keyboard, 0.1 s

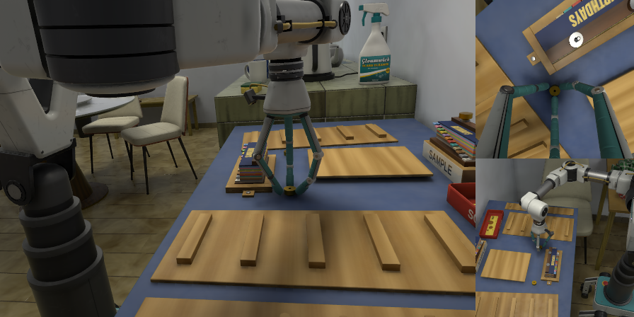R 78 268 596, 0 100 0, 94 0 34, 26, tips 0 -21 199, 16 9 198, -17 10 198. Camera 1084, -3 32 95, 100 8 0

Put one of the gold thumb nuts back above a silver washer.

> x2 thumb 0 -1 0 index -1 -1 -1 middle 0 0 -1
